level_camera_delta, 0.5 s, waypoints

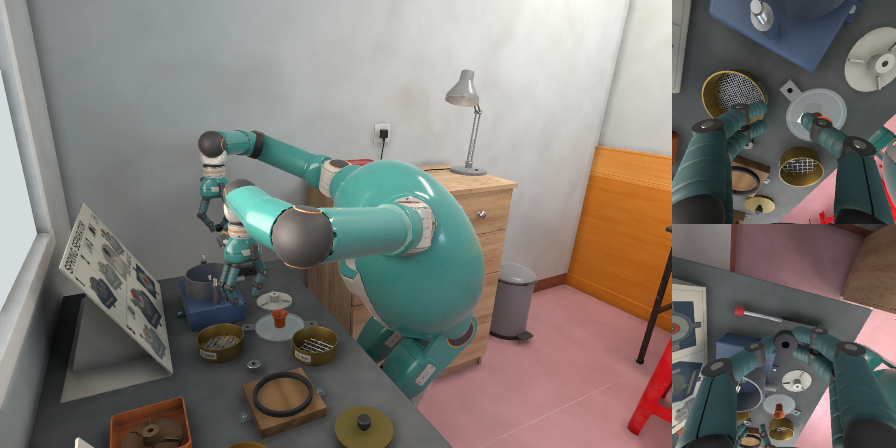R -331 405 1142, 0 100 1, 73 0 69, 17, tips 0 -17 145, 12 17 146, -12 16 146. L -195 468 848, 0 100 -2, 63 1 77, 37, tips 0 27 146, 12 -27 147, -12 -27 146. Base. Camera 1348, 1 33 95, 100 -2 0

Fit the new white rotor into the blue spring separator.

R500500500500500500485t500519491i500482493m500485494 L544521649502507499501t500500500i500500500m500500500 B500500500
